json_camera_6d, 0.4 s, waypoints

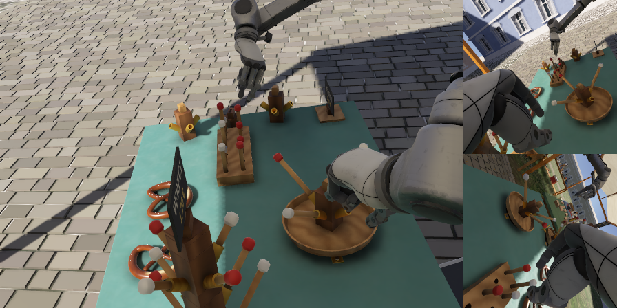R 39 -161 1285, -27 93 26, 36 35 -87, 18, tips 15 26 134, 16 75 136, 7 47 80, -11 43 71. L 185 77 666, 12 63 76, 53 61 -59, 12, tips 15 -31 134, 16 -71 136, 7 -47 80, -11 -44 71. Base. Camera 772, -13 -83 -54
{"right": {"position": [0.039, -0.161, 1.285], "rotation": [0.894, 0.142, 0.425, 0.358, 0.345, -0.868], "gripper": 0.018, "thumb": [0.015, 0.026, 0.134], "index": [0.016, 0.075, 0.136], "middle": [0.007, 0.047, 0.080], "ring": [-0.011, 0.043, 0.071]}, "left": {"position": [0.185, 0.077, 0.666], "rotation": [0.841, -0.477, 0.257, 0.527, 0.611, -0.591], "gripper": 0.012, "thumb": [0.015, -0.031, 0.134], "index": [0.016, -0.071, 0.136], "middle": [0.007, -0.047, 0.080], "ring": [-0.011, -0.044, 0.071]}, "base": [0.000, 0.000, 0.000]}

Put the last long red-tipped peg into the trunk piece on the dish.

{"right": {"position": [-0.035, -0.174, 1.348], "rotation": [0.846, -0.020, 0.533, 0.491, 0.417, -0.764], "gripper": 0.019, "thumb": [0.015, 0.026, 0.134], "index": [0.016, 0.075, 0.135], "middle": [0.007, 0.047, 0.079], "ring": [-0.011, 0.043, 0.070]}, "left": {"position": [0.185, 0.077, 0.666], "rotation": [0.841, -0.477, 0.256, 0.527, 0.612, -0.589], "gripper": 0.013, "thumb": [0.015, -0.031, 0.134], "index": [0.016, -0.070, 0.136], "middle": [0.007, -0.047, 0.080], "ring": [-0.011, -0.044, 0.071]}, "base": [0.000, 0.000, 0.000]}
